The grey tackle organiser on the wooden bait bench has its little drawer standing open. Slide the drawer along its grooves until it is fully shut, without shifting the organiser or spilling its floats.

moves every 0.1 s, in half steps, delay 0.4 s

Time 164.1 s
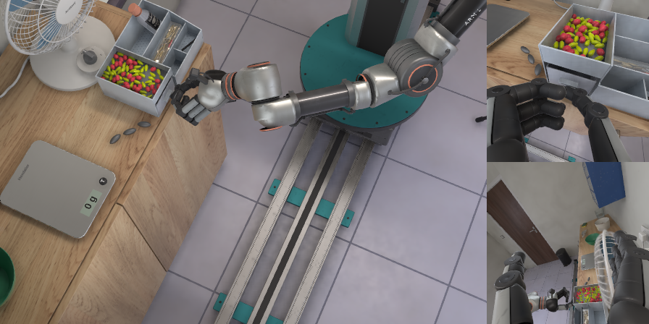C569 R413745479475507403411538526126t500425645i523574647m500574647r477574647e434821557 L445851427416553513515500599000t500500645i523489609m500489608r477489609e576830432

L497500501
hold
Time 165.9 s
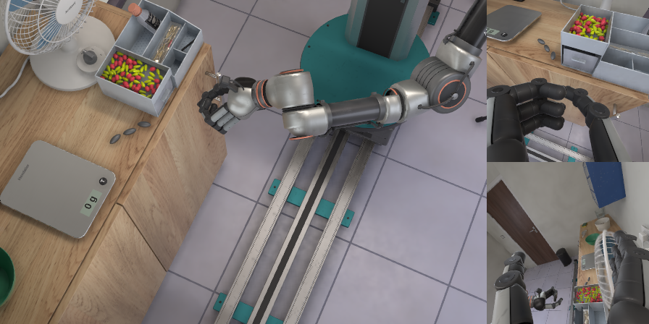C569 R413745479475507403411538525126t500425645i523574647m500574647r477574647e434821557 L464844419416553513515500599000t500500645i523489609m500489608r477489609e592834423

hold
L500498500
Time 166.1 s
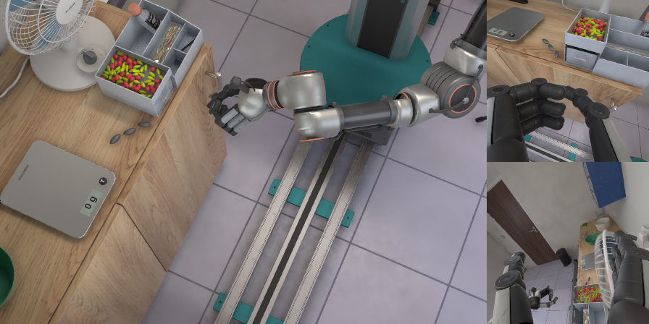C569 R413745479475507403411538525126t500425645i523574647m500574647r477574647e434821557 L468841416416553513515500599000t500500645i523489609m500489608r477489609e596834420

hold
hold
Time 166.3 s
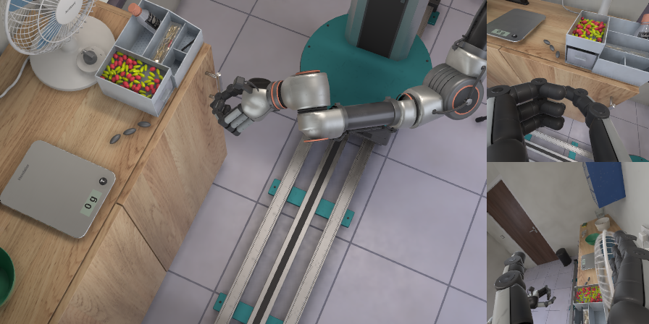C569 R413745479475507403411538526126t500425645i523574647m500574647r477574647e434821557 L470839416416553513515500599000t500500645i523489609m500489608r477489609e597834419

hold
hold
